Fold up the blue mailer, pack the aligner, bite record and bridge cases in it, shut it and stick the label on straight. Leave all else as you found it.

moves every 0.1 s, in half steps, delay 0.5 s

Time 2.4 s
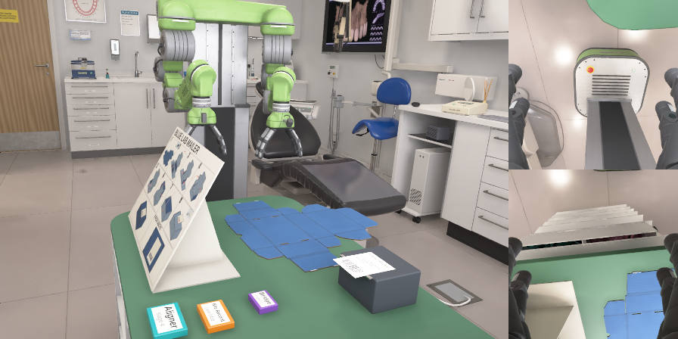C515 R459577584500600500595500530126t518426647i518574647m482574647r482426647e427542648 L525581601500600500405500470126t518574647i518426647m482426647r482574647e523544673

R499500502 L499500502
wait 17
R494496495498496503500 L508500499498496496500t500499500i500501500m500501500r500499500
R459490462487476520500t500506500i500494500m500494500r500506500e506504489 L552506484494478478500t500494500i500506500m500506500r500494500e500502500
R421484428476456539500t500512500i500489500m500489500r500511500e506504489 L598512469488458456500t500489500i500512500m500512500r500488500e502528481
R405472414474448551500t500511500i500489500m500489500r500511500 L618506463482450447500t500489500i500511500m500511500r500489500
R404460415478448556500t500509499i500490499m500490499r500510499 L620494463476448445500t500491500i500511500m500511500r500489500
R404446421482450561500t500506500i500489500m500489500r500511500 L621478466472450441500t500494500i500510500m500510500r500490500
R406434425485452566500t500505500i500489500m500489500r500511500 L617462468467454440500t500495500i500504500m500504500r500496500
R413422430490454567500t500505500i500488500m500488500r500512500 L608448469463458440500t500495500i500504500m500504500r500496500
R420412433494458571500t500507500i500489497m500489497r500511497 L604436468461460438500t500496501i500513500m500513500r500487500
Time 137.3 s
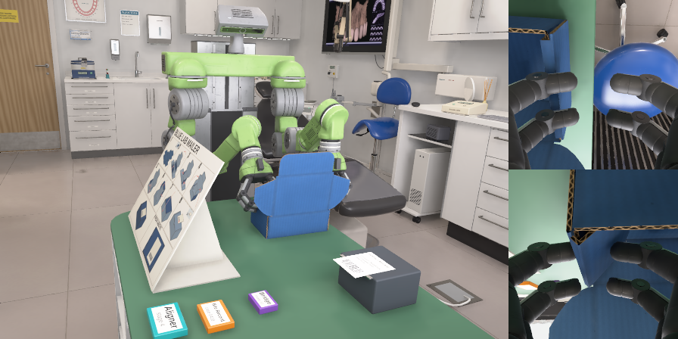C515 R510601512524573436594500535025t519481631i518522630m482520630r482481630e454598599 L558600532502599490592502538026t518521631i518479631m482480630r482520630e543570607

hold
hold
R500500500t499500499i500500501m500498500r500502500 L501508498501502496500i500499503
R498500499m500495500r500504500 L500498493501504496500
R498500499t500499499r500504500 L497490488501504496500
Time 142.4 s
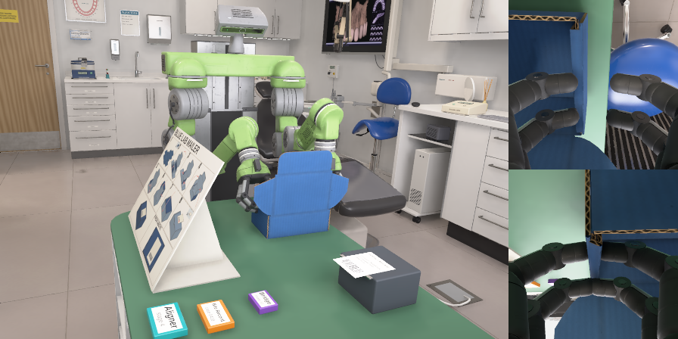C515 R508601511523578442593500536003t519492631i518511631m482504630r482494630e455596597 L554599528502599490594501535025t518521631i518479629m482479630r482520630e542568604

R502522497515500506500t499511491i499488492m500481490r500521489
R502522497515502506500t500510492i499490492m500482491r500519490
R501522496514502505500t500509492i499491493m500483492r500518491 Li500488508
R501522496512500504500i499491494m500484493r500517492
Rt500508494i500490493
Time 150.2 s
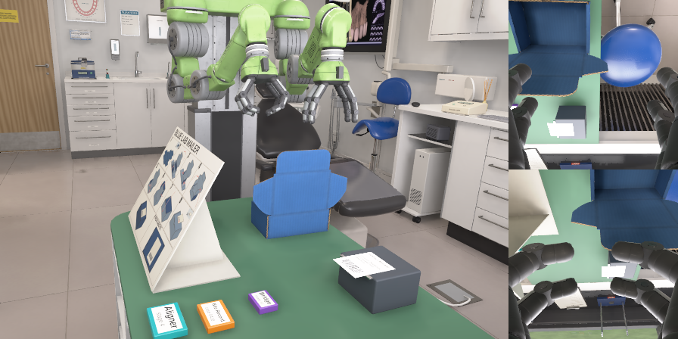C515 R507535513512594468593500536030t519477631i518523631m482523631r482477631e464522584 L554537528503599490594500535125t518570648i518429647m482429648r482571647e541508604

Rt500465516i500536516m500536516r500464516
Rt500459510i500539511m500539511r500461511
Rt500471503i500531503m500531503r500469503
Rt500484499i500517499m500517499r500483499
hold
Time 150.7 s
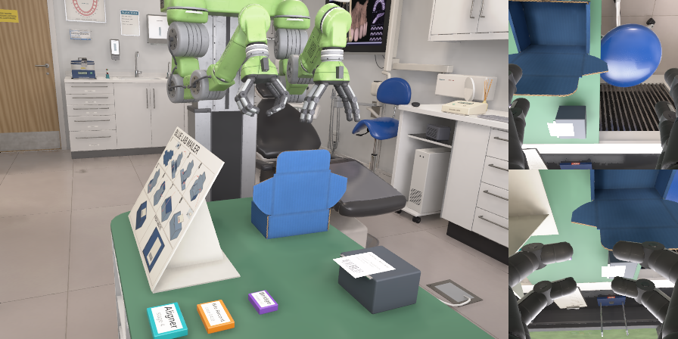C515 R507535513512594468593500536043t519471637i518530637m482530637r482471637e464522584 L554537528503599490594500535126t518574647i518426647m482426647r482574647e541508604

hold
R500528540506500502500 L526496515488500496500
R501558578512498504500 L554496528477500490500
R500566593514498505500 L562494537474498491500e517568538
R500566593515498506500 L562494537474498491500e516568532
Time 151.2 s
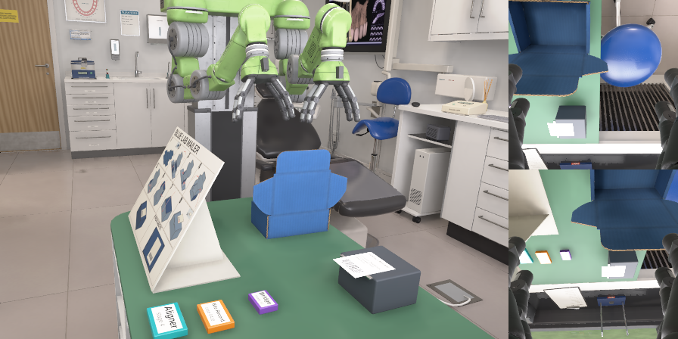C515 R507535513512594468593500536126t519427647i518574647m482574647r482426647e464522584 L554537528503599490594500535126t518574647i518426647m482426647r482574647e541508604

R500570590515498506500e490516523 L563496532476498489500e516566532
R501570588515498506500e473524550 L563496530474496488500e515560534
R500570587515498506500e467520550 L560496530474498488500e513554540
R498570589515498506500 L559496532476498489500
R499570592516498505500 L560494533474498491500
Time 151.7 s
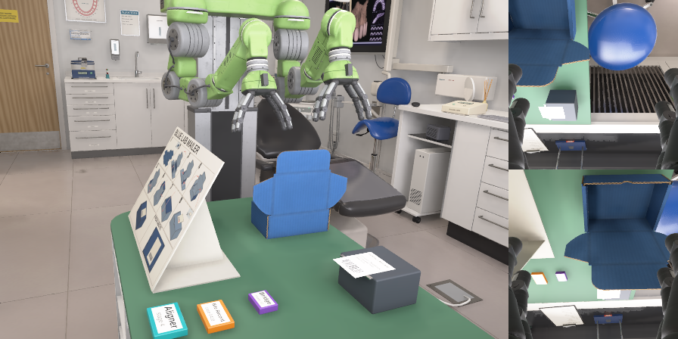C515 R507548531509597477593500537126t519426647i518575647m482574647r482426647e459531594 L567536535510595472593500536126t518574647i518426647m482426647r482574647e544521613

R499570592516498505500 L563496532473498490500
R500570590517498508500 L562496531474496488500
R500566583515498506500 L556496529476496489500
R499540552510498503500 L534498518485498494500
R498512519
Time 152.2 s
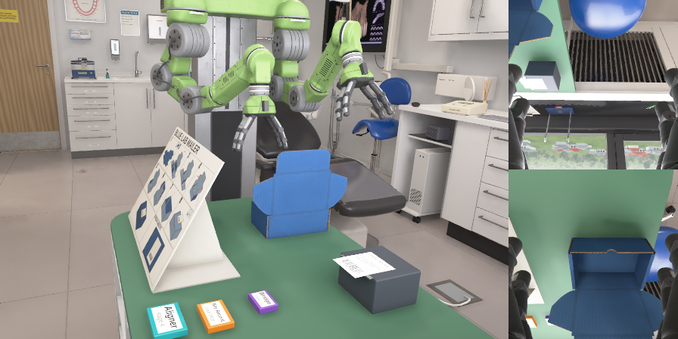C515 R507568555504599490592500538126t519426647i518575647m482574647r482426647e450538606 L584535542520584450593500538126t518574647i518426647m482426647r482574647e548536623

L500498500
hold
hold
L498498503
R498500503 L496498505
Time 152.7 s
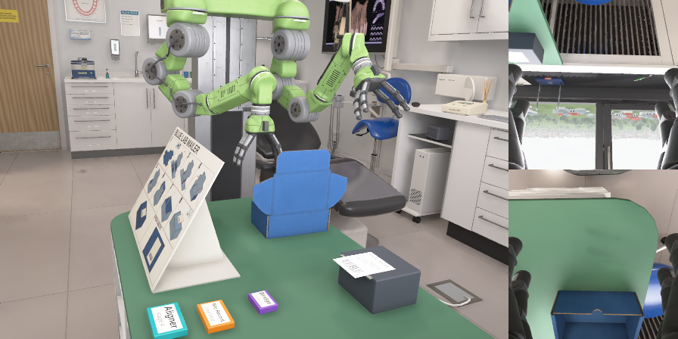C515 R506580572500600499592500540126t519426647i518575647m482574647r482426647e444541612 L596534548527573437592500539126t518574647i518426647m482426647r482574647e549545630

hold
Re501508498 L496498502e500498500
R499498502 L497498500
hold
hold
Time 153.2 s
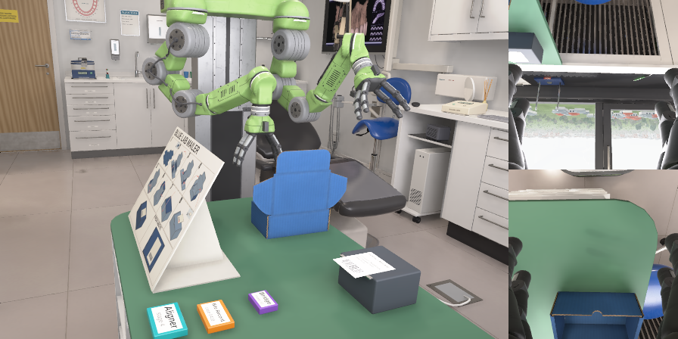C515 R506580572500600500592500540126t519426647i518575647m482574647r482426647e444540612 L596534548527573438592500540126t518574647i518426647m482426647r482574647e549545630

B499499501
B498495504
B495490507
B493484511
B490478515
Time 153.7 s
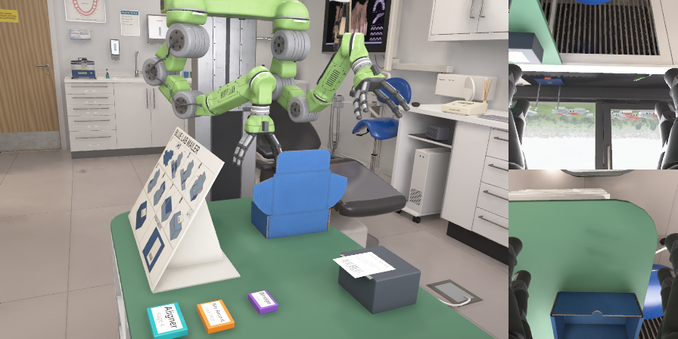C515 R506580572500600500592500540126t519426647i518575647m482574647r482426647e445541611 L595534548527573438592500539126t518574647i518426647m482426647r482574647e549544630

B488473520
B486469523
B484464526
B482459529
B481454533
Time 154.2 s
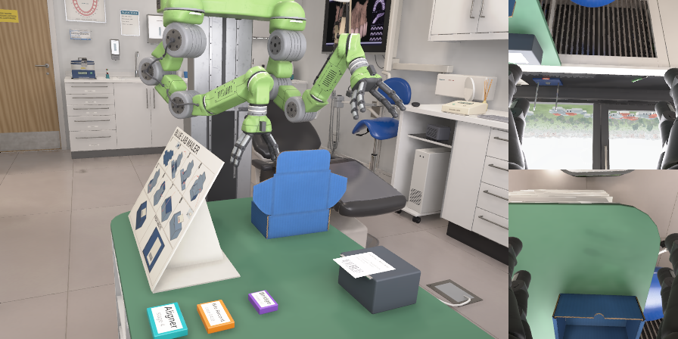C515 R502580573500600500590500543126t519426647i518575647m482574647r482426647e438541610 L592534552529573439590500543126t518574647i518426647m482426647r482574647e542544633

B479450536
B477447538
B476444540
B476441542
B475438544
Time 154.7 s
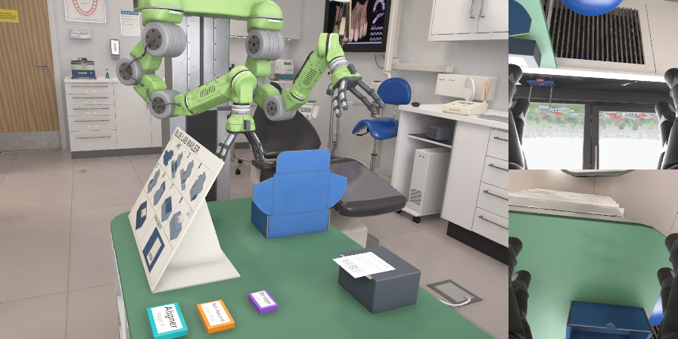C515 R487580575500600500585500552126t519426647i518575647m482574647r482426647e420541606 L579534564535573442586500552126t518574647i518426647m482426647r482574647e521545639

L497498498 B474436546
B472434547
B472434548
B472433548
B472432548
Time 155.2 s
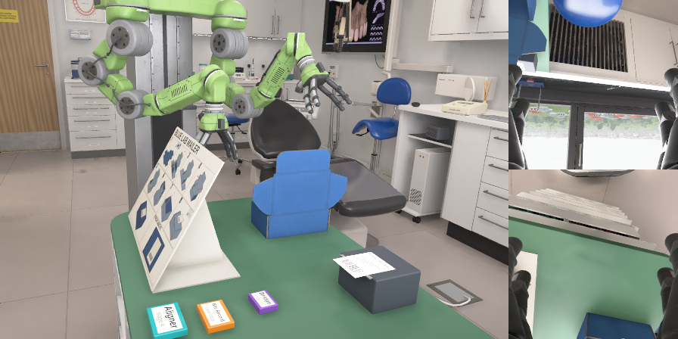C515 R465580576500600500576500565126t519426647i518575647m482574647r482426647e394541595 L557534578544573448576500564126t518574647i518426647m482426647r482574647e488545643

B472433548
B473434548
B474435546
B474436545
B474439544
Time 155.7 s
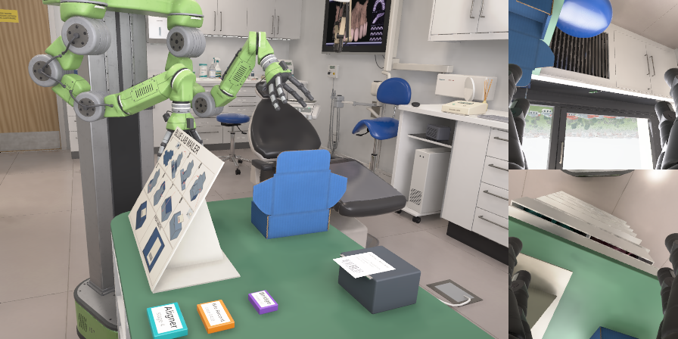C515 R439580571500600500563500577126t519426647i518575647m482574647r482426647e366541577 L529534591553573457563500577126t518574647i518426647m482426647r482574647e449544642

B475441543
B476444540
B478447538
B479452535
B481455532
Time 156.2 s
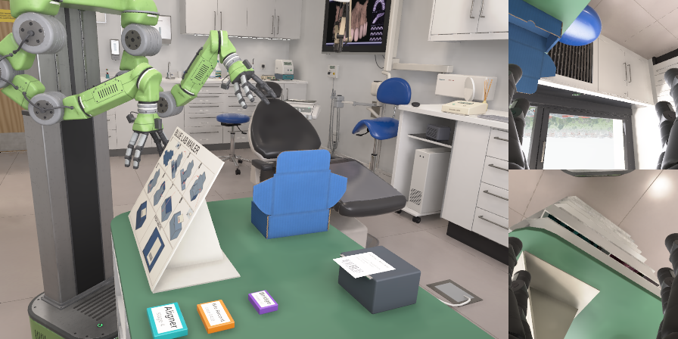C515 R415580562500600500549500587126t519426647i518575647m482574647r482426647e342541556 L500534598560573467549500587126t518574647i518426647m482426647r482574647e413544634

B483460529
B484464526
B486469522
B489474518
B491480515
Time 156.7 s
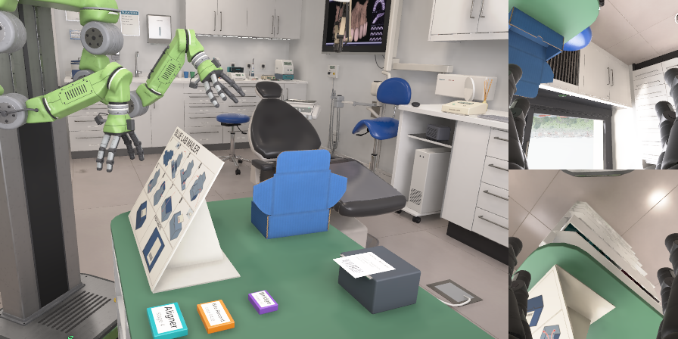C515 R397580553500600500536500593126t519426647i518575647m482574647r482426647e326541536 L477534599564573476536499593126t518574647i518426647m482426647r482574647e385544624

B493485511
B495490507
B498495504
B500497502
B502494502
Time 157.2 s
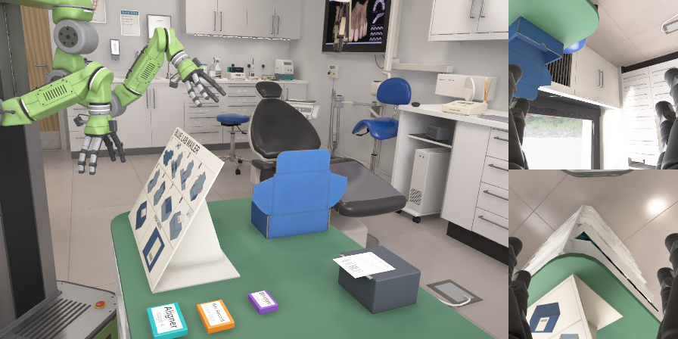C515 R388580546500600500528500596126t519426647i518575647m482574647r482426647e318541524 L463534599565573481528499596126t518574647i518426647m482426647r482574647e370544616

B504488505
B506482508
B508476510
B510470512
B512465514
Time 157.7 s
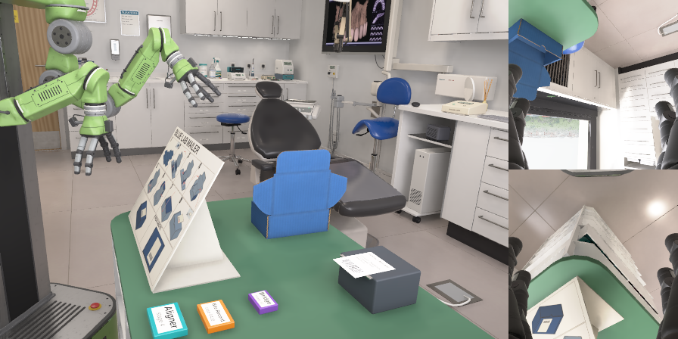C515 R386580544500600500526500596126t519426647i518575647m482574647r482426647e317541520 L461534599566573482527500596126t518574647i518426647m482426647r482574647e368544613

B513461516
B515457518
B516452520
B518448522
B519445523
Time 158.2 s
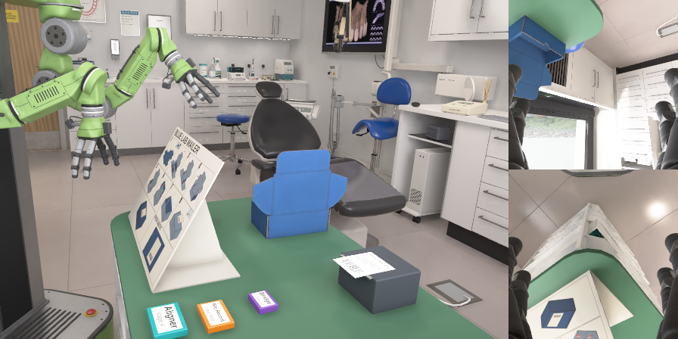C515 R388580532500600500522500597126t519426647i518575647m482574647r482426647e320541506 L461534590566573485523500597126t518574647i518426647m482426647r482574647e367544601

B520442524
B521438526
B522436527
B523435527
B524433528
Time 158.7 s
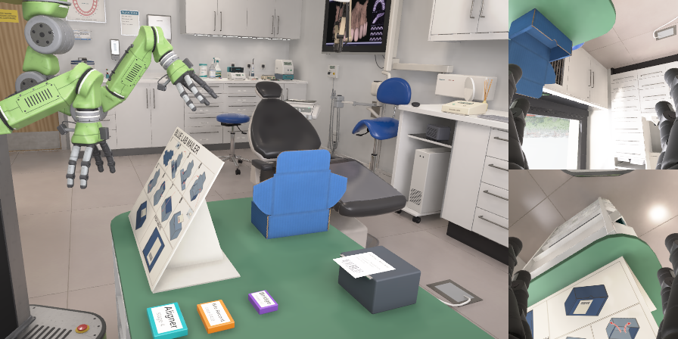C515 R394580510500600500515500599126t519426647i518575647m482574647r482426647e328541479 L461534573567573490515500599126t518574647i518426647m482426647r482574647e367544577

B524432529
B524431529
B524431529
B524431529
B523432528
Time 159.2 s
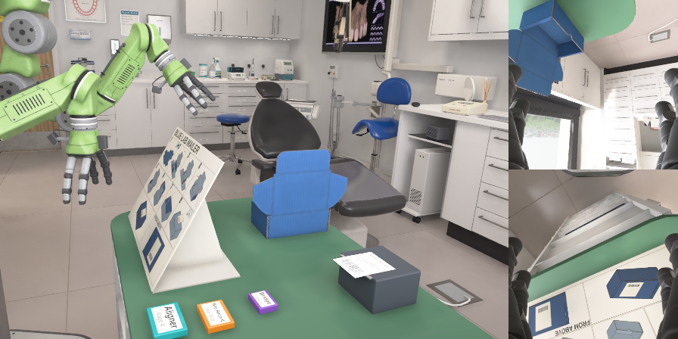C515 R405580479500600500503500600126t519426647i518575647m482574647r482426647e341541444 L464534550568573498504500600126t518574647i518426647m482426647r482574647e370544546

B523434527
B523435527
B522438526
B521440525
B519443524
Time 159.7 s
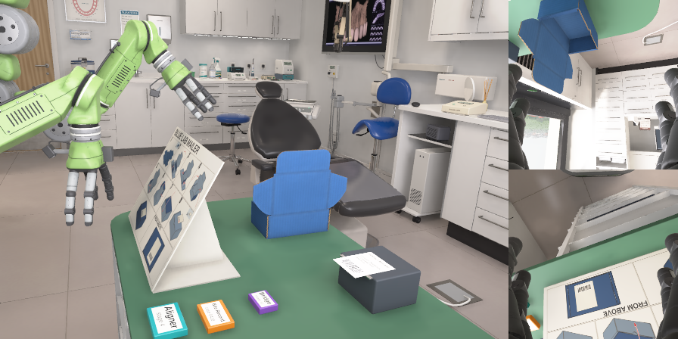C515 R417580453500600500493500600126t519426647i518575647m482574647r482426647e359541408 L469534529568573505494500600126t518574647i518426647m482426647r482574647e376544513

B518447522
B517451521
B515455519
B514459517
B512464515
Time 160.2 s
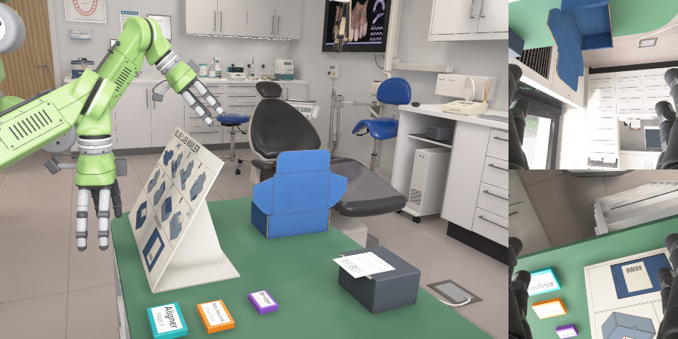C515 R432580428500600500484500599126t519426647i518575647m482574647r482426647e378541378 L477534509567573511484499599126t518574647i518426647m482426647r482574647e385544484

B511468513
B509474511
B507479509
B505485507
B503490504
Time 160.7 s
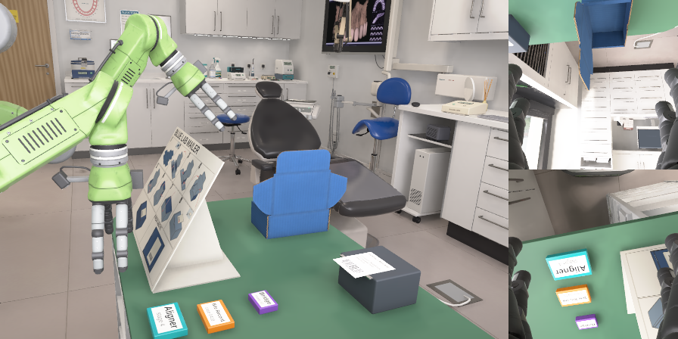C515 R443580412500600500477500597126t519426647i518575647m482574647r482426647e394541358 L483534495566573516477499597126t518574647i518426647m482426647r482574647e393544464

hold
hold
hold
hold
hold
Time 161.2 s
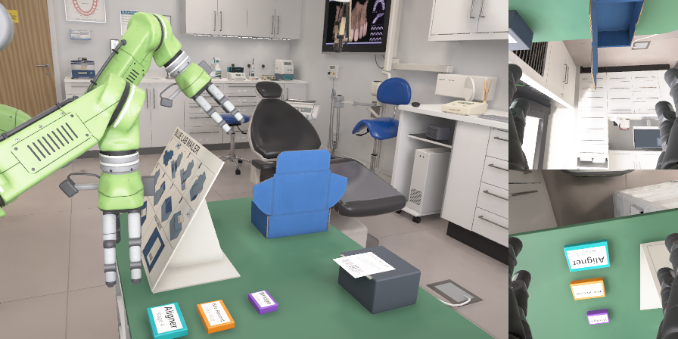C515 R449580405500600500474500596126t519426647i518575647m482574647r482426647e401541349 L486534490566573518474499597126t518574647i518426647m482426647r482574647e397544455

hold
hold
hold
hold
R546506512500496500500t500502500i500497500m500497500r500503500
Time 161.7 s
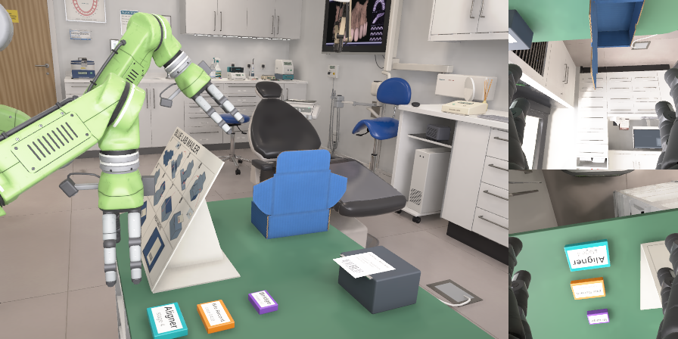C515 R449580405500600500474500596126t519426647i518575647m482574647r482426647e401541349 L485534490566573518474500597126t518574647i518426647m482426647r482574647e397544455

R595512526500494500500t500508500i500492500m500492500r500508500
R613512532500494500500t500511500i500488500m500489500r500511500
R614512531501492498500t500510499i500490499m500489499r500510499
R613512530502492497500t500508499i500490499m500490499r500510499
R610512530502492497500t500506500i500489500m500489500r500510500
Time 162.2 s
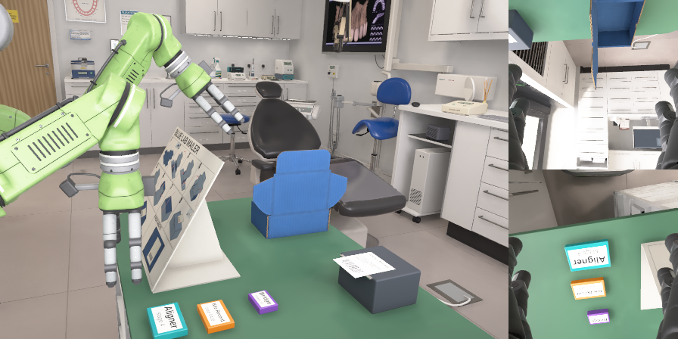C515 R453581406500600500472500596126t519427647i518574647m482573647r482427647e404542352 L485534490566573518474500597126t518574647i518426647m482426647r482574647e397544455

R610510530501492496500t500505500i500495500m500495500r500504500
R610512530501492496500t500506500i500496500m500496500r500505500
R602520527502494497500t500497500i500496500m500496500r500504500
R589532524502494497500t500502501i500487500m500487500r500513500
R555552514t500502500i500499500m500499500r500501500
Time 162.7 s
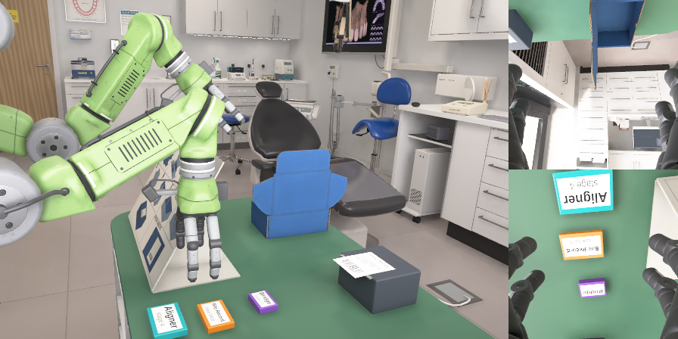C515 R483585416498600500466500594098t519442647i518556647m482556646r482444647e426542369 L486534490566573518474500597126t518574647i518426647m482426647r482574647e397544455

R522564504502498494500t500505500i500498500m500498500r500503500
R504542498i500506500m500506500r500495500
R498512499i500504500m500504500
hold
hold
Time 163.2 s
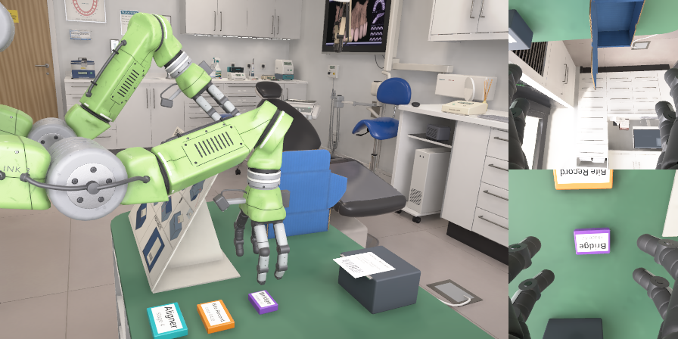C515 R508594423498600499460500592084t519446647i518546647m482546647r482453647e446539380 L486534490566573518474500597126t518574647i518426647m482426647r482574647e397544455

hold
hold
R498526499t500507500i500495500m500495500r500505500e500496500 Le494492495
R497550498500498500500t500513500i500489500m500489500r500510500
R497554498i500489500m500488500r500511500
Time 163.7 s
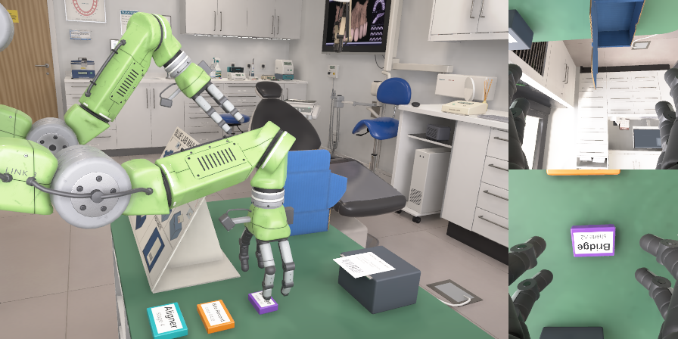C515 R509600423500600500460500592087t519449647i518551647m482551647r482449647e445541380 L485534490566573518474500597126t518574647i518426647m482426647r482574647e397544455

R498544499501498498500i500488500m500488500r500511500
R498524499t500503500i500488500m500488500r500512500
R496512499t500504500i500495500m500495500r500505500
Rt500505500i500495500m500495500r500505500
Rt500505500i500499500m500500499r500501500
